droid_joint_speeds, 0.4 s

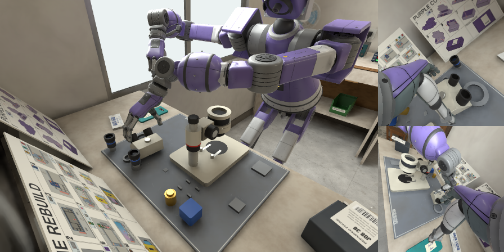R joints 83 86 -34 117 103 -70 -10, 447 -311 216, 0 0 -100, 76 65 0, 90, tips 15 -6 124, 24 99 125, 6 99 125, -10 40 66. L joints 118 -14 -90 50 53 -70 65, 630 -185 100, 0 0 -100, -99 11 0, 96, tips 15 18 120, 21 -111 121, 4 -111 123, -12 -112 118. Torso joints 346. Base. Camera 932 361 514, -58 -60 -55, -72 69 -1

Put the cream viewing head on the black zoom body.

[0.00, 0.00, 0.00, 0.00, 0.00, 0.01, 0.00, 0.06, 0.000, 0.000, 0.000, 0.000, 0.000, 0.000, 0.000, 0.000, 0.000, 0.000, 0.000, 0.000, -0.10, -0.03, -0.13, -0.07, -0.02, 0.14, 0.06, 0.00, 0.000, 0.000, 0.000, 0.000, 0.000, 0.000, 0.000, 0.000, 0.000, 0.000, 0.000, 0.000, 0.002, 0.000, 0.000, 0.000]
